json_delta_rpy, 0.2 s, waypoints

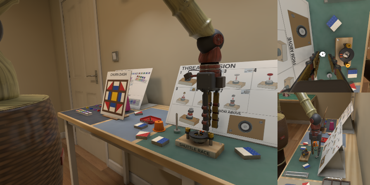R 685 -87 57, -1 0 -100, -91 -41 1, 34. Base. Camera 271 -515 251, 34 93 -13, 93 -35 -5

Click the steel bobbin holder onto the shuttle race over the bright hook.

{"arm": {"position": {"x": -2.5, "y": -0.9, "z": -12.6}, "grip": 0.16}, "base": {"forward": 0.1, "left": 0.1, "turn_left": 0.0}}
